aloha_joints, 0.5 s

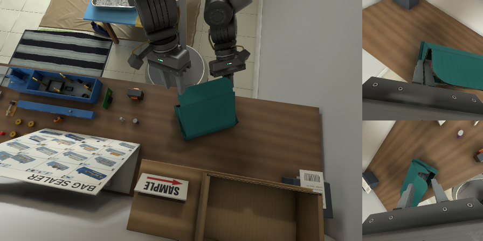R joints 125 12 -111 109 -67 5 55, 547 -85 1005, 39 3 -92, -69 -66 -31, 43. L joints 113 4 -125 122 -72 -39 32, 562 110 896, 73 2 -68, 4 -100 1, 2. Torso joints 640. Base. Camera 773 -105 1456, -26 3 -97, 23 97 -3
[1.971, 0.066, -2.187, 2.128, -1.262, -0.675, 0.553, 0.02, 2.187, 0.213, -1.943, 1.910, -1.168, 0.090, 0.958, 0.39, 0.640, 0.000, 0.000, 0.000]

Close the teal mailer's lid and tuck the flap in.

[1.972, 0.068, -2.186, 2.131, -1.261, -0.676, 0.554, 0.00, 1.984, 0.168, -1.811, 1.552, -1.083, 0.319, 1.429, 0.40, 0.640, 0.000, 0.000, 0.000]
